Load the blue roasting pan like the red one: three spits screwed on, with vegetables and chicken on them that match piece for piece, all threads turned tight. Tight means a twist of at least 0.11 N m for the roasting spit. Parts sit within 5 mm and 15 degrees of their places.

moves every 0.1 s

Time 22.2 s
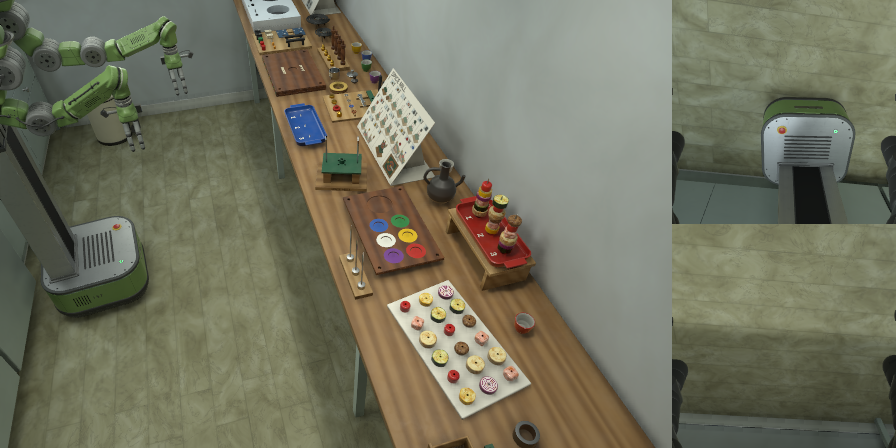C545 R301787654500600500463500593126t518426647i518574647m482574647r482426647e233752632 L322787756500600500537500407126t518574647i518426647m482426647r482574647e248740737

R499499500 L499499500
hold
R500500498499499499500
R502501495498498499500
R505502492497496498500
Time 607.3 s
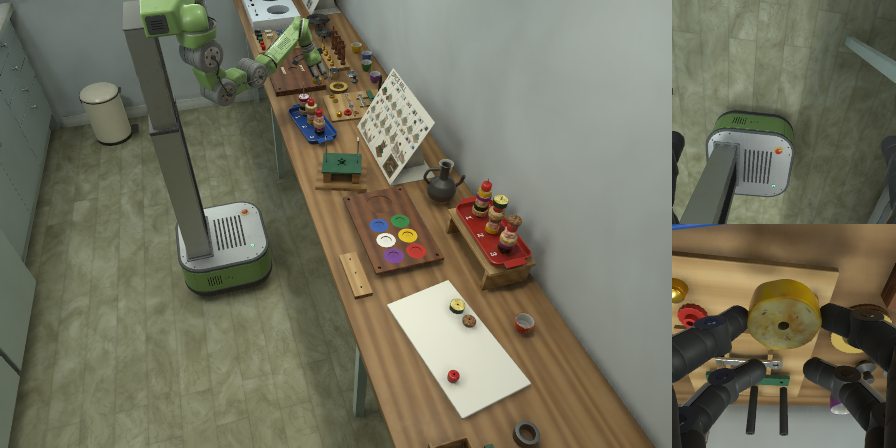C545 R480781763530595511466500594038t518473647i518527647m482520645r482480645e415743697 L321782885500600500593500536126t518574647i518426647m482426647r482574647e340723809

R481455486499498501500
R472469477
R466482470500499500500e478506477
R469493472e480509478
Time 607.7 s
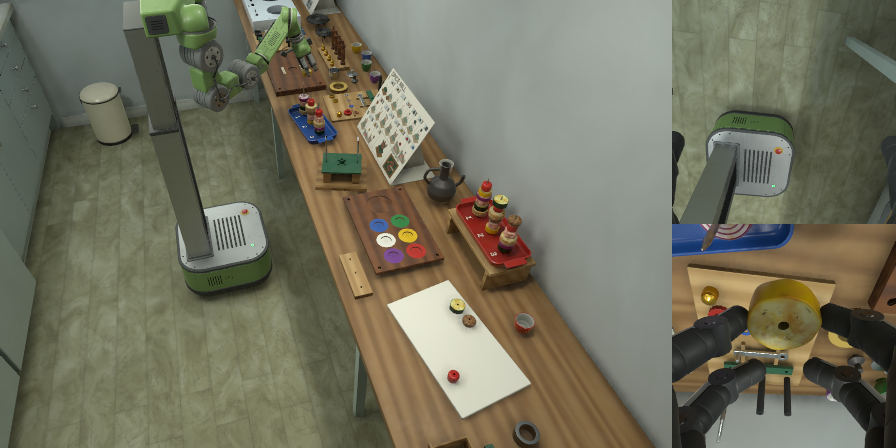C545 R468769753530594512463500593038t518473647i518527647m482520645r482480645e408741690 L321782885500600500593500536126t518574647i518426647m482426647r482574647e340723809

R477499479e485506484
R487501489e493502492
Re499500499
hold
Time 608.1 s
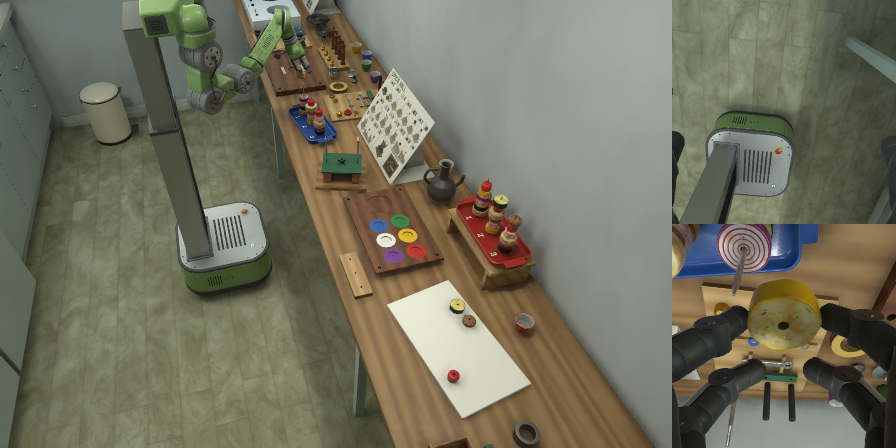C545 R463769749530595512463500593038t518473647i518527647m482520645r482480645e404743686 L320782884500600500593500536126t518574647i518426647m482426647r482574647e340723809

hold
hold
hold
R502500490
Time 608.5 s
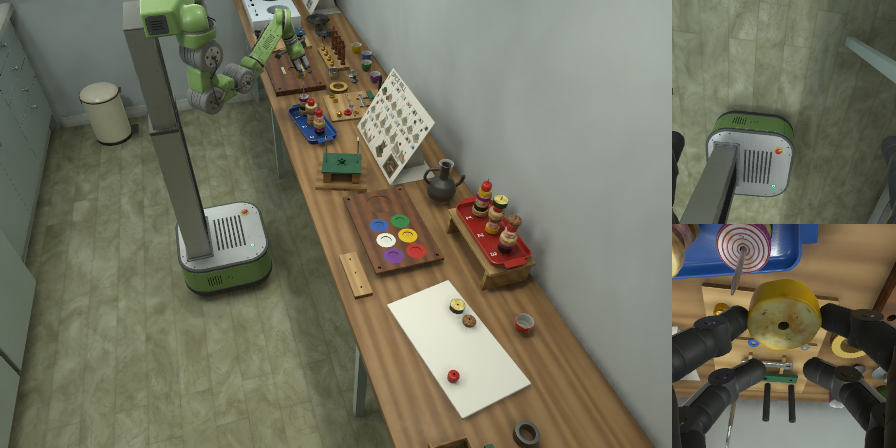C545 R464769750530595511463500593038t518473647i518527647m482520645r482480645e404743686 L321782885500600500593500536126t518574647i518426647m482426647r482574647e340723809

R505501483
R506501481
R505502482
R503504488
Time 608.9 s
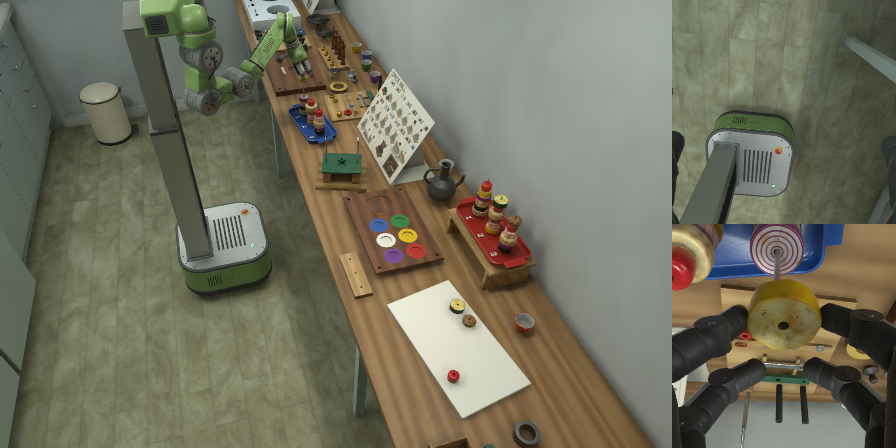C545 R466770742530595512463500593038t518473647i518527647m482520645r482480645e403745682 L321782884500600500593500536126t518574647i518426647m482426647r482574647e340723809

R501507494
R500508498
R499507499
R499504499
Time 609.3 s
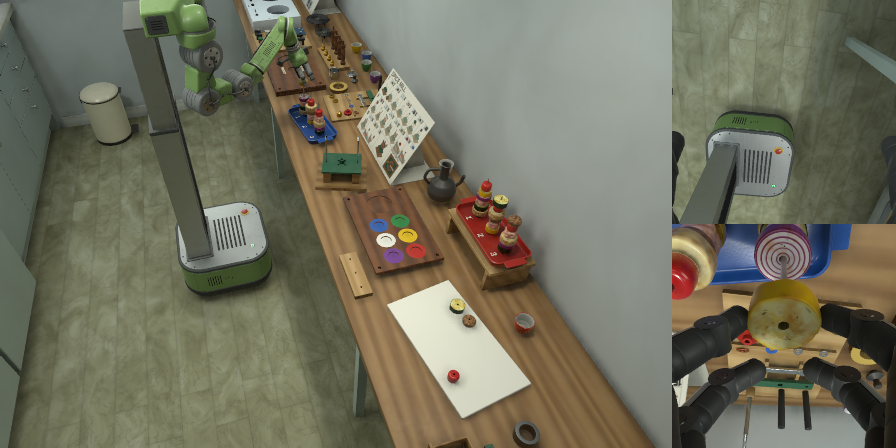C545 R466774741530595511463500593038t518473647i518527647m482520645r482480645e403747681 L321782885500600500593500536126t518574647i518426647m482426647r482574647e340723809

hold
hold
R499504498
R499509498
R499514499
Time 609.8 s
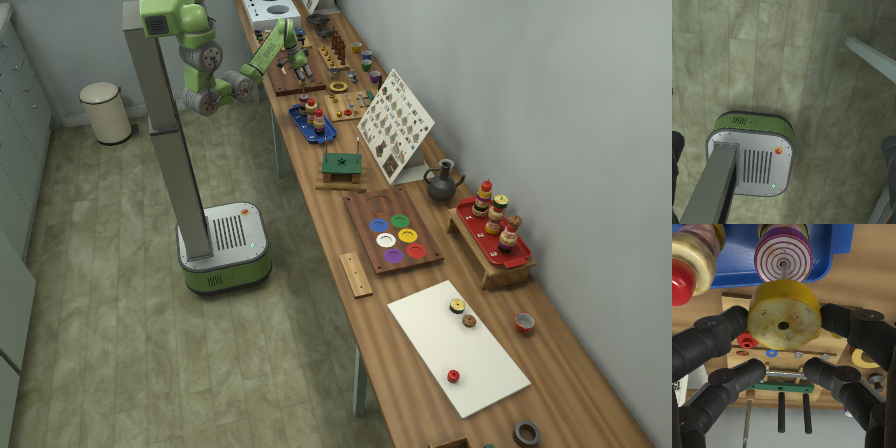C545 R466775741530595511463500593038t518473647i518527647m482520645r482480645e402748680 L321782885500600500593500536126t518574647i518426647m482426647r482574647e340723809

R499518499
R499523498
R500524498
R500519499500500500500
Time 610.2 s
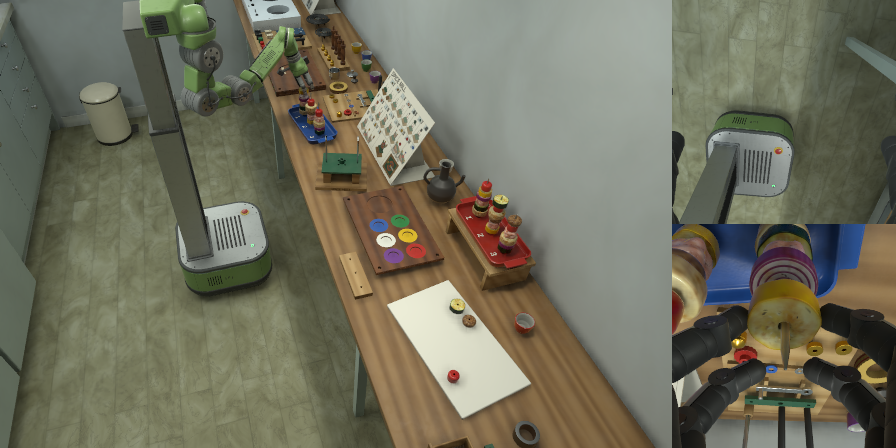C545 R466785741530595511463500593038t518473647i518527647m482520645r482480645e401752679 L321782885500600500593500536126t518574647i518426647m482426647r482574647e340723809

R499513499t500504499i500494499
R499507499t500501500i500498500
Rt500499500i500501500m500501500r500499500
Rt500499500i500501500m500502500r500498500
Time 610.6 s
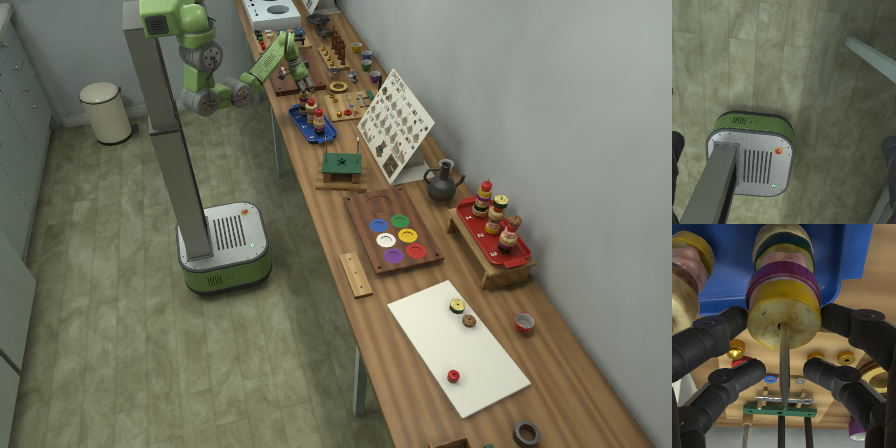C545 R466789741529595511463500593040t518472647i518528647m482520645r482480645e401754678 L321782885500600500593500536126t518574647i518426647m482426647r482574647e340723809

Rt500498500i500502500m500503500r500497500
Rt500498500i500502500m500503500r500497500
Rt500495500i500505500m500508501r500492501
Rt500496500i500503500m500509501r500491501
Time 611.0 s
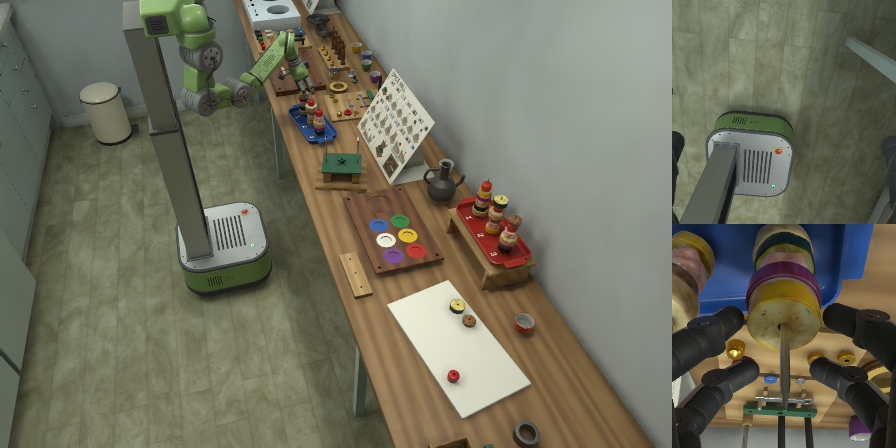C545 R466789741529595511464500593048t518468647i518532647m482526645r482474645e401754678 L321782885500600500593500536126t518574647i518426647m482426647r482574647e340723809

Rm500508501
Rr500495501
hold
hold
R499487499m500501501
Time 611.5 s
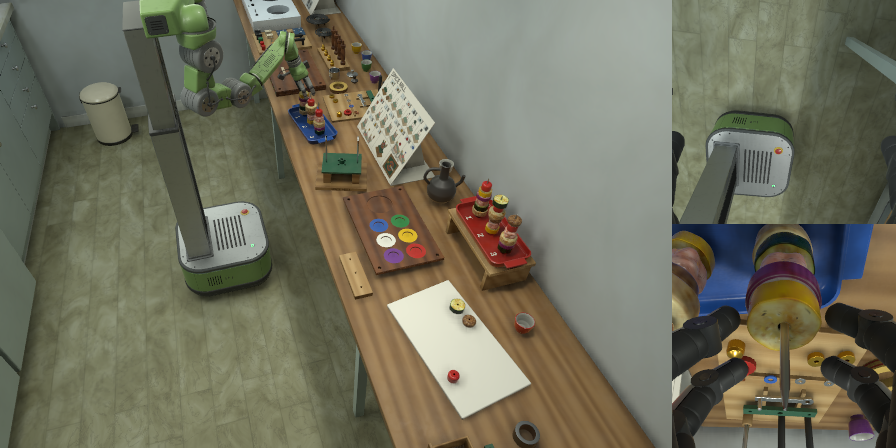C545 R466789741529595511464500593050t518467647i518533647m482532646r482468647e401754678 L321782885500600500593500536126t518574647i518426647m482426647r482574647e340723809

R499472499
R500456499m500501500
R504451499t500503500i500497500m500497500r500503500
R521475499500498500500t500506500i500494500m500495500r500505500
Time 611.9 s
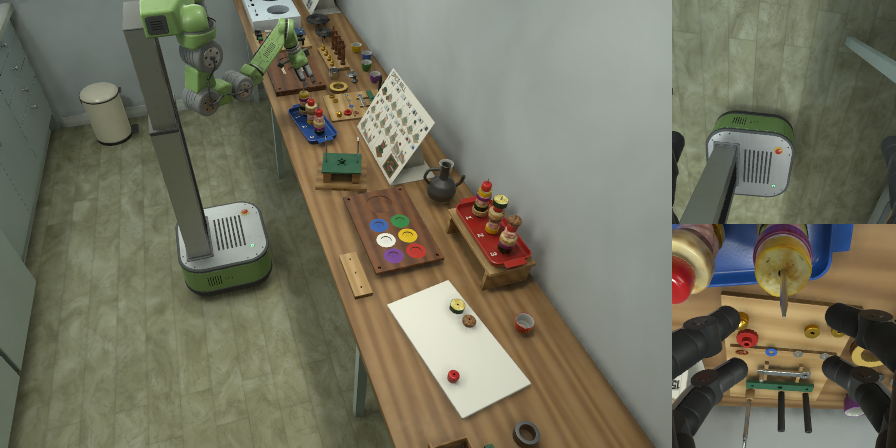C545 R467773742530595511463500593049t518467647i518532647m482532647r482468647e403746681 L321782885500600500593500536126t518574647i518426647m482426647r482574647e340723809

R539507499500496501500m500495500r500505500
R550527500500496500500t500505500i500495500m500495500r500505500
R552535500500496500500t500504499i500495499m500495499r500505499
R551537500500495499500t500506498i500492498m500492498r500507498
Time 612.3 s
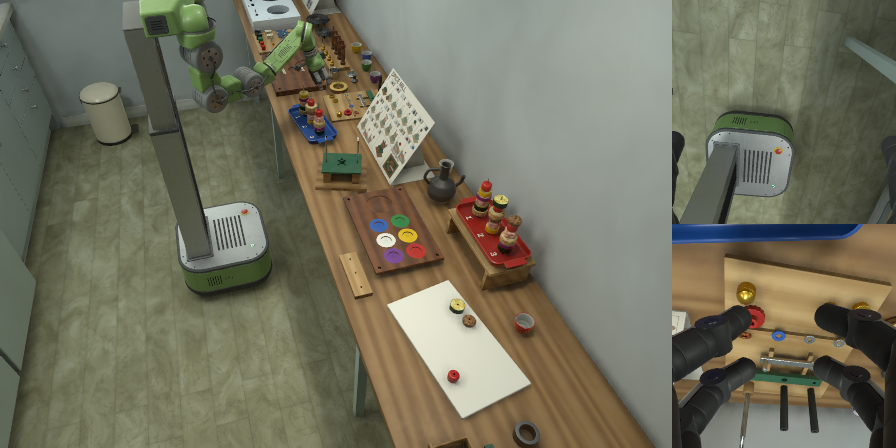C545 R486781742527595512458500591035t518474647i518525647m482526647r482474646e415746685 L321782885500600500593500536126t518574647i518426647m482426647r482574647e340723809

R550536500501495499500t500501500i500499500m500499500r500501500
R548535499501495499500
R545533499501496498500t500498501i500503501
R536527499501497498500
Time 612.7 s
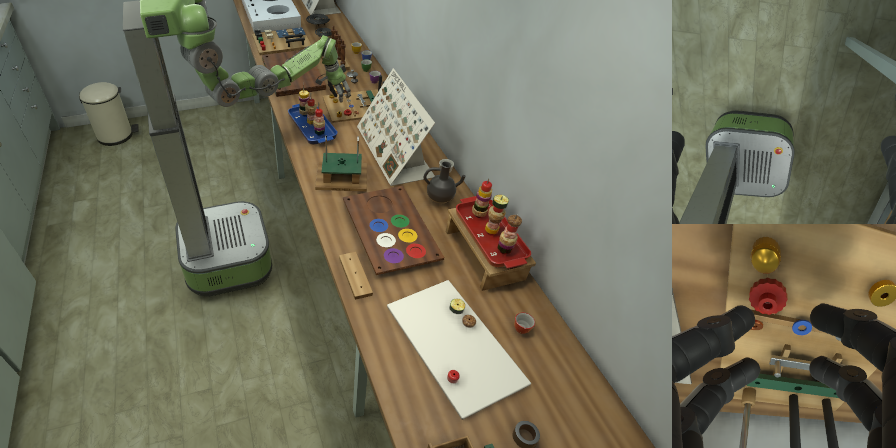C545 R507796742526595514452500588033t518475647i518524647m482525646r482476646e428746688 L321782885500600500593500536126t518574647i518426647m482426647r482574647e339723809

R525518499
R512509499501499499500
hold
hold
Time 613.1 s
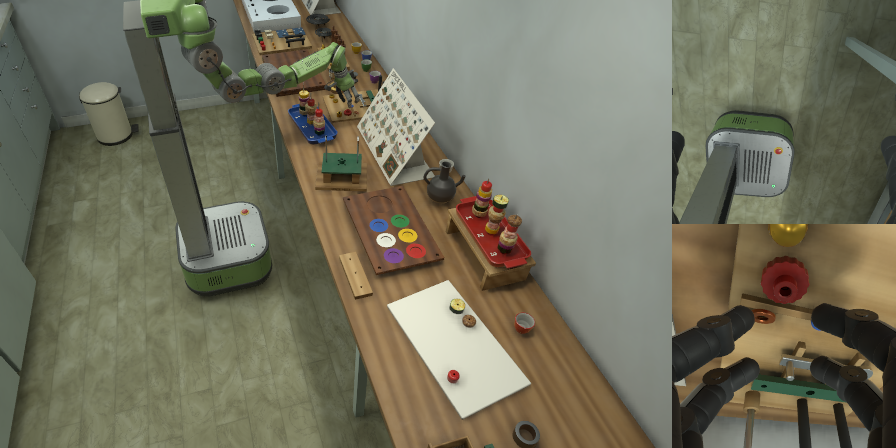C545 R514801742526595516450500587033t518475647i518524647m482525646r482475646e433745689 L321782885500600500593500536126t518574647i518426647m482426647r482574647e339723809

R499499498500500499500
R500502499
R502511501
R504519503t500503500i500497500m500498500r500502500
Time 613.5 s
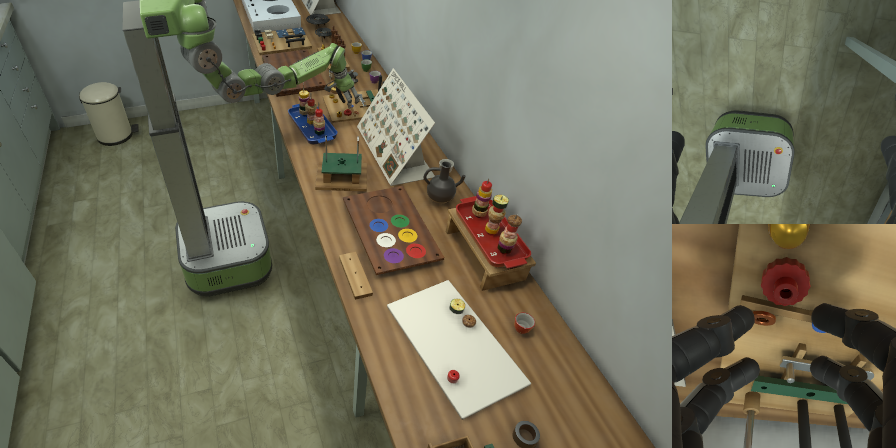C545 R514803743527595515450500587033t518475647i518524647m482525646r482475646e433746690 L321782884500600500593500536126t518574647i518426647m482426647r482574647e339723809

R503523502t500505500i500495500m500495500r500505500
R501521500t500505500i500495500
R500512499t500505500i500495500m500495500r500505500
R499504499t500505500i500495500m500495500r500505500
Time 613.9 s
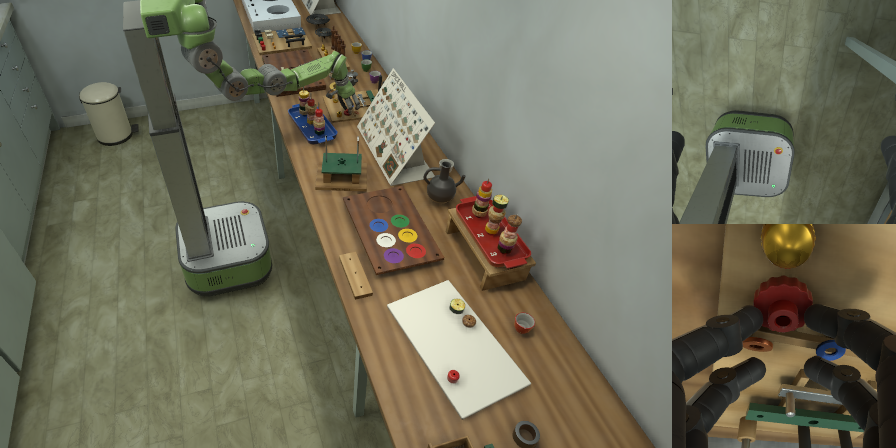C545 R516811744527595515450500587023t518481647i518519647m482520646r482480646e434747691 L321782885500600500593500536126t518574647i518426647m482426647r482574647e339723809

Rt500505500i500495500m500495500
Rt500501500i500500499m500495500r500505500
Rt500500499i500500499m500495500r500505500
Rm500495500r500505500
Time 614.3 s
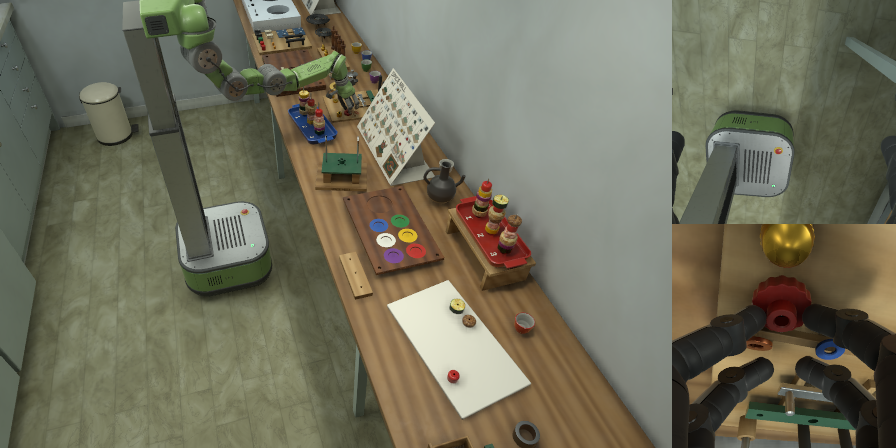C545 R516811744527595515450500587021t518482647i518519646m482514647r482486646e435747691 L321782884500600500593500536126t518574647i518426647m482426647r482574647e339723809

Rm500495500r500505500
R498499498t500504499i500495499m500497498r500503498
R499498498t500507498i500492498m500494497r500506497
hold
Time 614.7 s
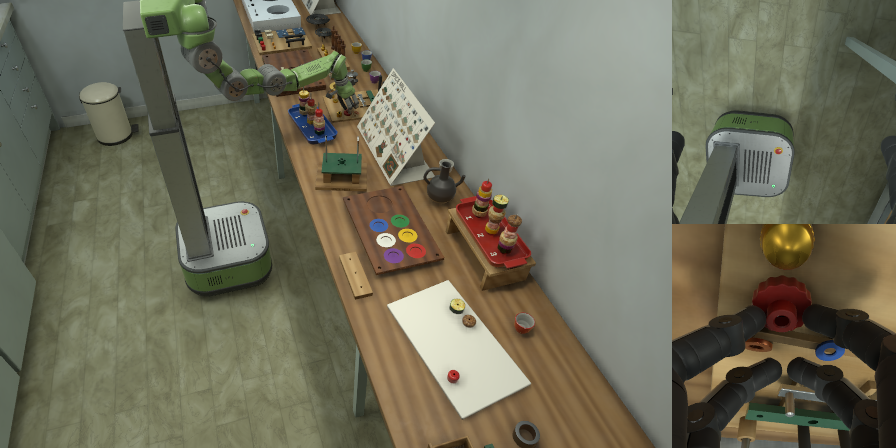C545 R516811743527595515450500587021t518482646i518519647m482509645r482491645e434747691 L321782885500600500593500536126t518574647i518426647m482426647r482574647e339723809

Rt500506498m500498499r500502499
Rt500504499i500495499m500502501r500498501
hold
Ri500494498
hold
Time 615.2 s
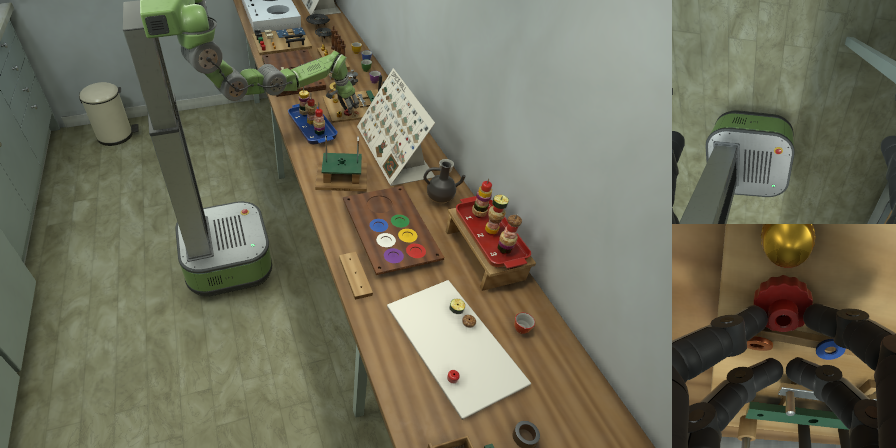C545 R516811743527595515450500587021t518483647i518520647m482509645r482491645e434747691 L321782885500600500593500536126t518574647i518426647m482426647r482574647e339723809

hold
R499498499
hold
hold
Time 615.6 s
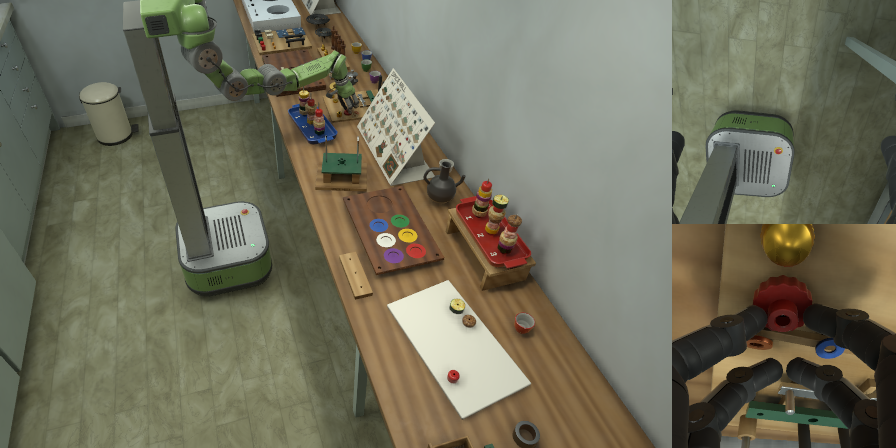C545 R516811744527595515450500587021t518483647i518519647m482509645r482491645e434747691 L321782885500600500593500536126t518574647i518426647m482426647r482574647e339723809

hold
hold
R494496504
R489494510
R485495514
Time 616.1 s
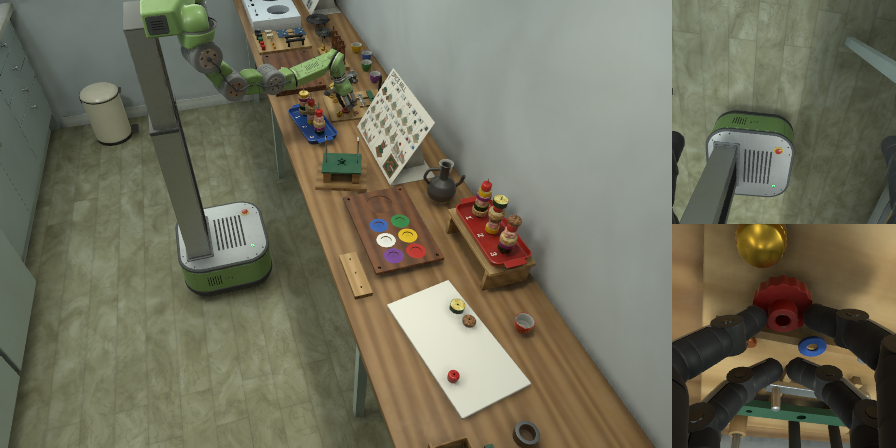C545 R513810746527595515450500587021t518483647i518519647m482509645r482491645e433747691 L321782884500600500593500536126t518574647i518426647m482426647r482574647e339723809

R481497515
R479499514
R480501510
R486504505
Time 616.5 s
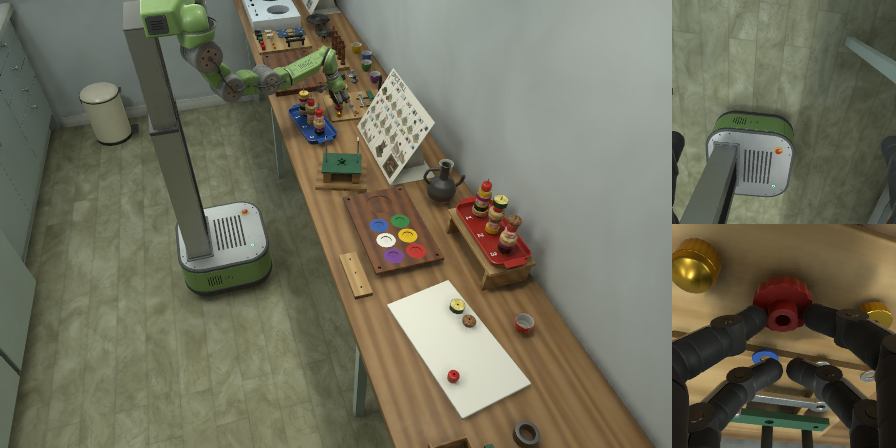C545 R505810753527595515450500587021t518483647i518519647m482509645r482491645e428749693 L321782885500600500593500536126t518574647i518426647m482426647r482574647e339723809

R492506502
R497504500
hold
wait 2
Rt500501499i500497499m500504500r500496500
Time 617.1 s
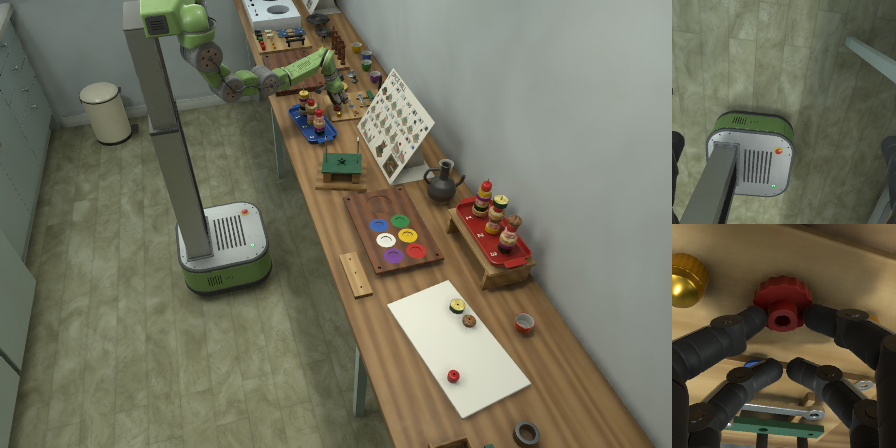C545 R504811753527595515450500587021t518483647i518519647m482509645r482491645e427749694 L321782885500600500593500536126t518574647i518426647m482426647r482574647e340723809

Rt500496499i500502499m500511501r500489501
Rt500493500i500505500m500515501r500485501
Rt500493500i500506500m500512501r500488501
hold
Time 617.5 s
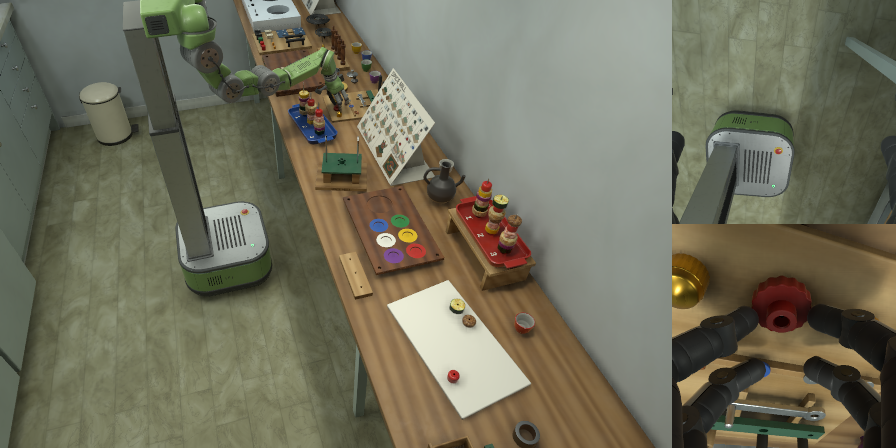C545 R504811753527595515450500587031t518477646i518523646m482522646r482478646e427749694 L321782885500600500593500536126t518574647i518426647m482426647r482574647e339723809

hold
hold
hold
hold
R502489498
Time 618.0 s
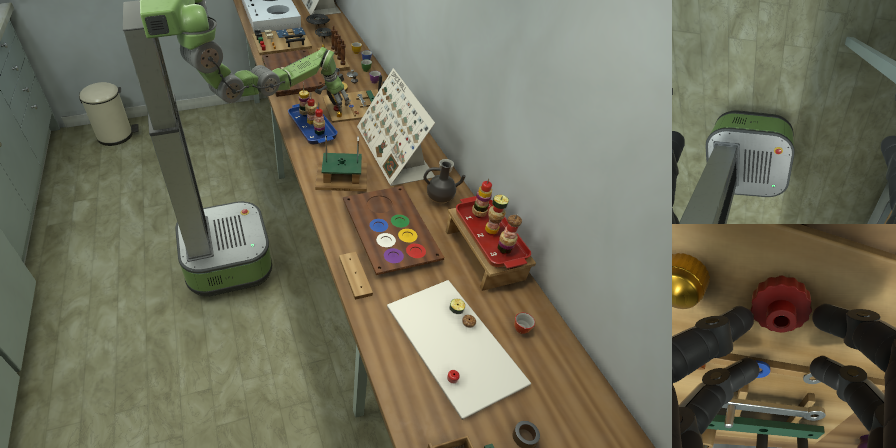C545 R504811753527595515450500587034t518475646i518525646m482525646r482475646e427750694 L321782885500600500593500536126t518574647i518426647m482426647r482574647e339723809

R506480495501502499500e503497500
R517483489501508498500e507497500 Le500500501
R528493483501513497500
R535496482502515496500
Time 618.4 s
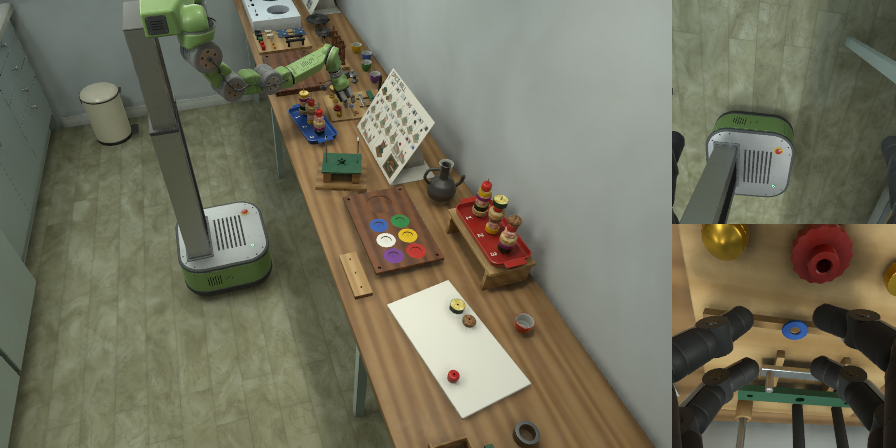C545 R513805748532594513462500593034t518475646i518525646m482525646r482475646e430748693 L321782885500600500593500536126t518574647i518426647m482426647r482574647e339723809

R534499481502515496500
R528498484501513497500
R521498487501510497500
R511498492
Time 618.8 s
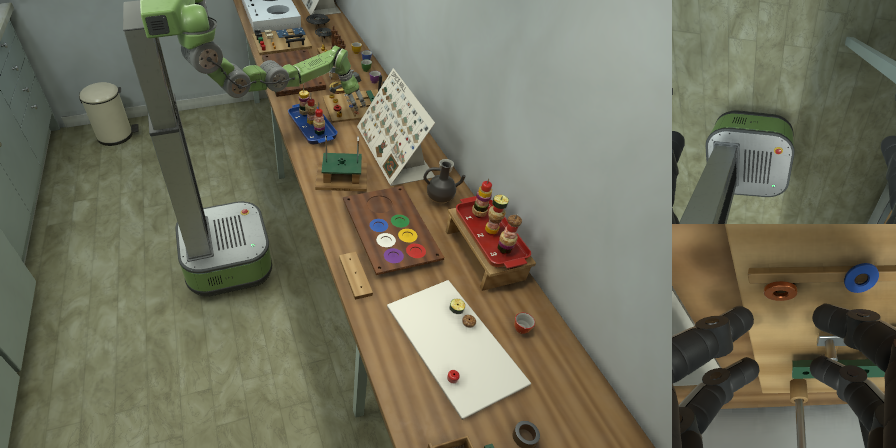C545 R525805742538592508479500598035t518475646i518525646m482525646r482475646e437744693 L321782885500600500593500536126t518574647i518426647m482426647r482574647e339723809

hold
hold
hold
hold
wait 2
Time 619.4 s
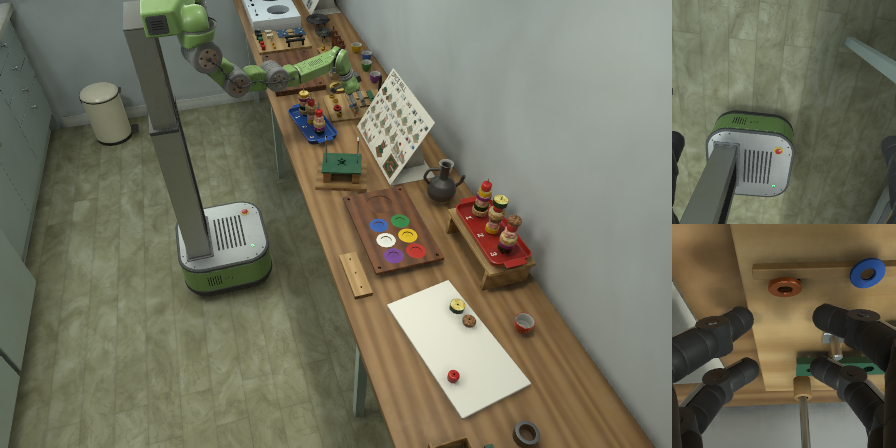C545 R525805742538592508479500598035t518475646i518525646m482525646r482475646e437744693 L321782885500600500593500536126t518574647i518426647m482426647r482574647e339723809

R499500499
hold
hold
hold
R501506500499501502500
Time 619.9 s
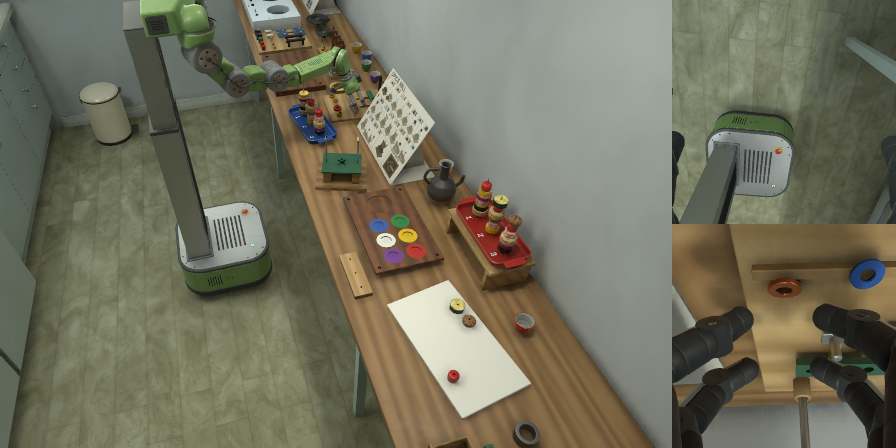C545 R525805742538592508479500598035t518475646i518525646m482525646r482475646e437744693 L321782885500600500593500536126t518574647i518426647m482426647r482574647e339723809

R503512500499501503500
R503512500500500503500
R502510499
R500508499
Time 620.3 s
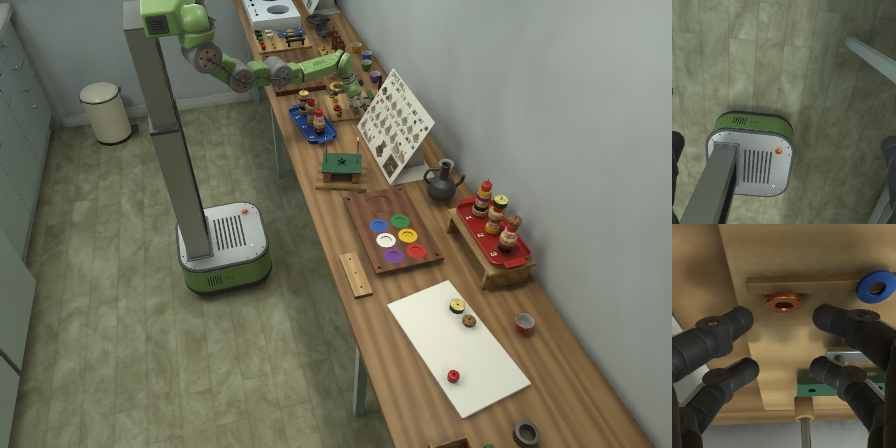C545 R526811742535594507480500598035t518475646i518525646m482525646r482475646e441741695 L321782885500600500593500536126t518574647i518426647m482426647r482574647e339723809

R499508499
R499504499500500500500
hold
hold
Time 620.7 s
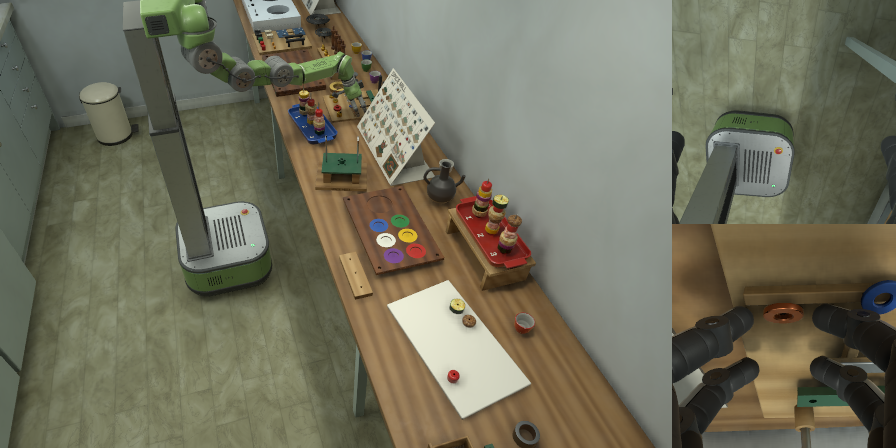C545 R526813742534594507480500598034t518475646i518525646m482525646r482475646e441741695 L321782885500600500593500536126t518574647i518426647m482426647r482574647e339723809

Rt500502500i500498500m500498500r500502500
Rt500507500i500493500m500492500r500508500
Rt500511500i500489500m500488500r500511500
Rt500510500i500489500r500510500
Rt500502499i500496499m500496499r500504499
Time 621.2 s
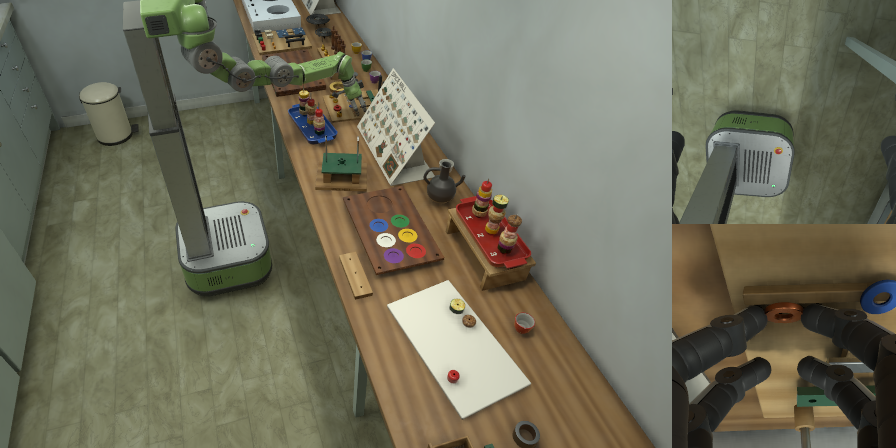C545 R526813742534594507480500598020t518483646i518518646m482516647r482483647e441741695 L321782885500600500593500536126t518574647i518426647m482426647r482574647e339723809

Rt500502498i500496498m500498498r500503498
Rt500506498i500492497m500495498r500505498
Ri500492498m500495499r500505499
hold
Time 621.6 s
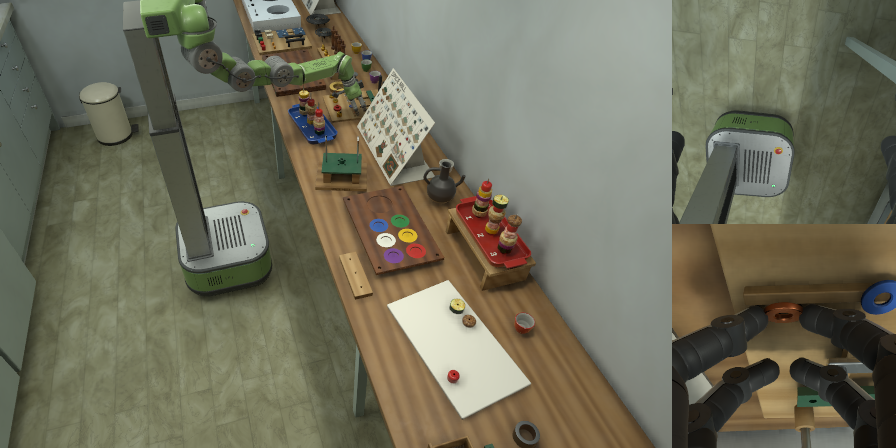C545 R526813742534594507480500598018t518484646i518517646m482510645r482490645e441741695 L321782885500600500593500536126t518574647i518426647m482426647r482574647e339723809

hold
Ri500492498
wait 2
R497496498501500493500
R494492498503500487500
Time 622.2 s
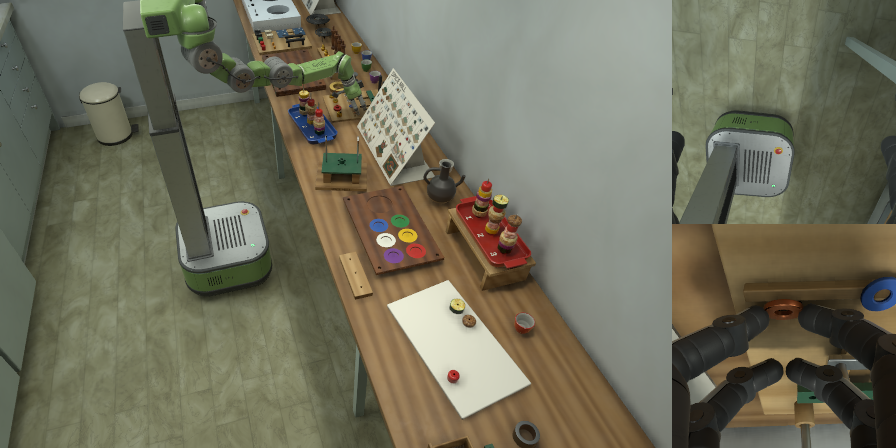C545 R526812742538592508480500598014t518485646i518515646m482508644r482491644e439743694 L321782885500600500593500536126t518574647i518426647m482426647r482574647e339723809

R490493497504500484500
R489495496504500483500t500503500i500496499m500498500r500501500
R490499497503500486500t500502500i500497499
R492502498502500489500
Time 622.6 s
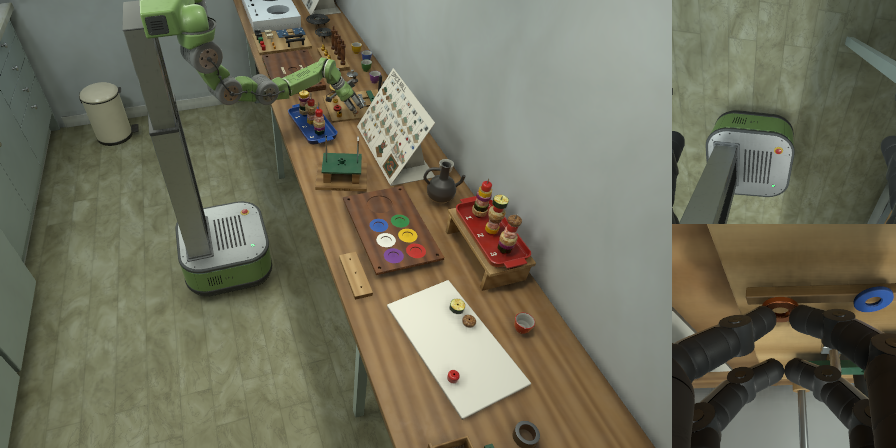C545 R523810742555582511479500598007t518488646i518511645m482508645r482492644e425757688 L320782884500600500593500536126t518574647i518426647m482426647r482574647e339723809

R496502498r500501500
R498502499501500498500
hold
hold
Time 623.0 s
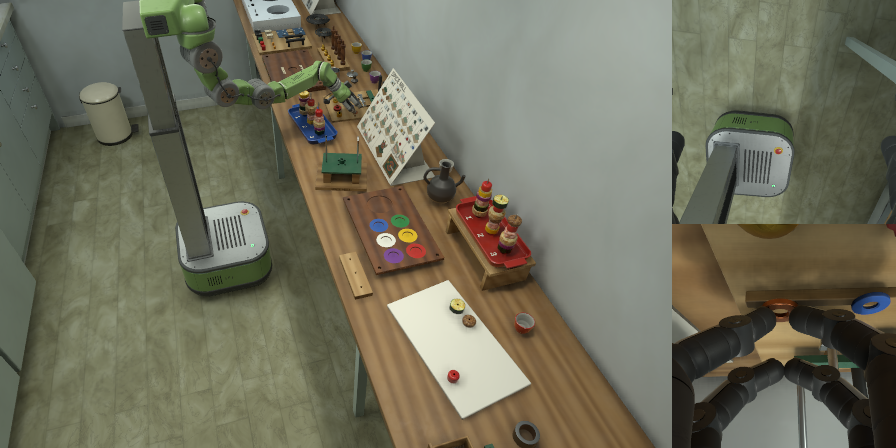C545 R522810742561578513480500598007t518488646i518511645m482507645r482492645e422760686 L321782885500600500593500536126t518574647i518426647m482426647r482574647e340723809

R499501499
R499500499
R498499498
R497499498
R496500498
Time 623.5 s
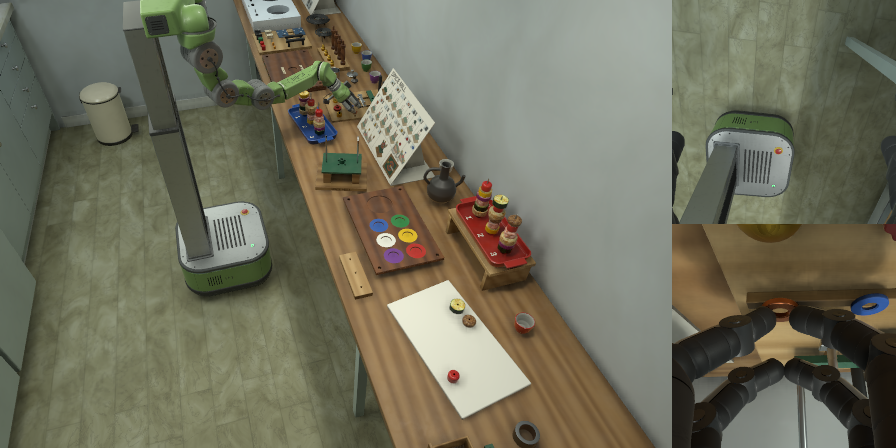C545 R521810741561578513480500598007t518488646i518511645m482507645r482492645e422760686 L321782885500600500593500536126t518574647i518426647m482426647r482574647e340723809

R496500498
hold
hold
hold
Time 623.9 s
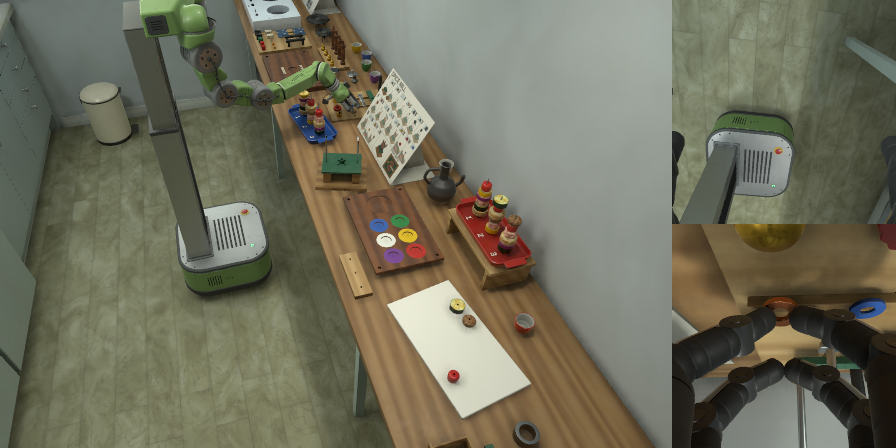C545 R520810741561578513480500598007t518488646i518511645m482507645r482492645e421761686 L321782884500600500593500536126t518574647i518426647m482426647r482574647e339723809

hold
Rt501499500i500501500m500504501r500497501
Rt501493500i500507501m500511501r500490501
Rt500489501i500511502m500515502r500486502
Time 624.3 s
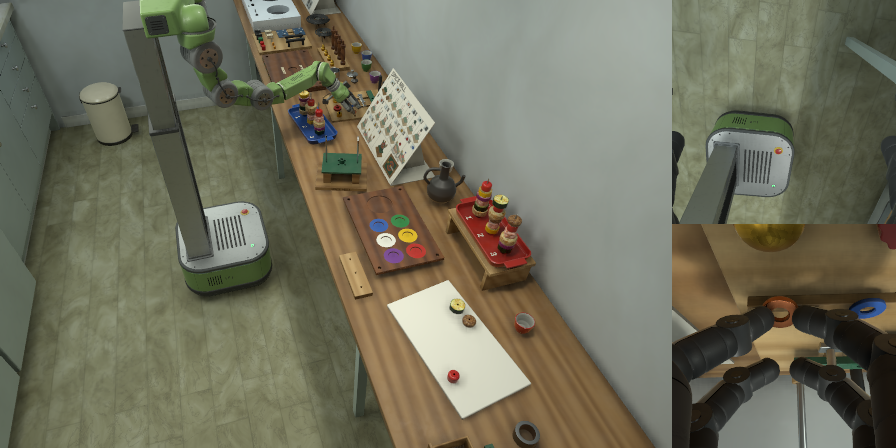C545 R520810741561578513480500598014t519485646i518515646m482513646r482487646e421761686 L321782885500600500593500536126t518574647i518426647m482426647r482574647e340723809

Rt500489501i500510501r500488501
hold
Rt500498500i500505500m500503500
hold
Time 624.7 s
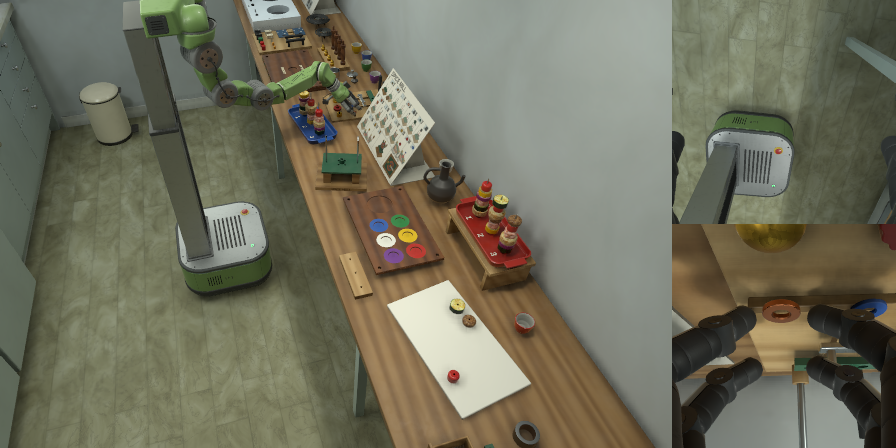C545 R521810741561578513480500598030t518476646i518522646m482522647r482477646e421761686 L321782885500600500593500536126t518574647i518426647m482426647r482574647e339723809

R500497499i500503501
R500490499500500502500
R500482499499500504500i500500501
R500479499499500504500i500499500
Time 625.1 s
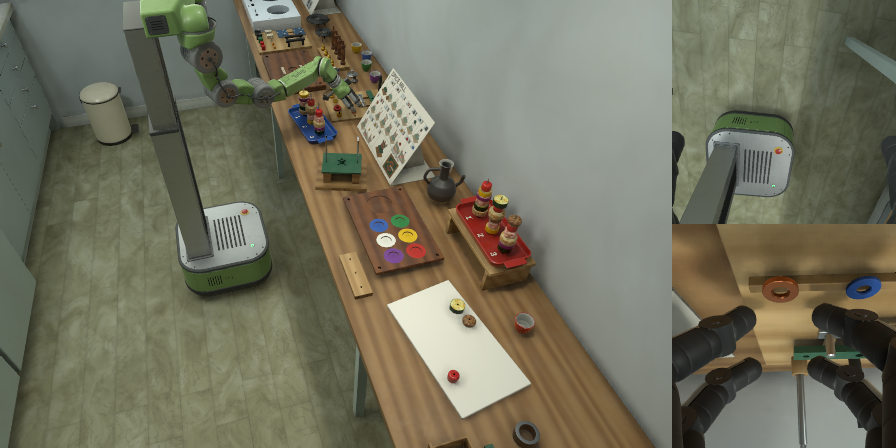C545 R521805741559580512480500598032t518476646i518524647m482523647r482477646e422759686 L321782885500600500593500536126t518574647i518426647m482426647r482574647e339723809

R500482499499500504500
R500488499
hold
Ri500499500
hold
R499498499
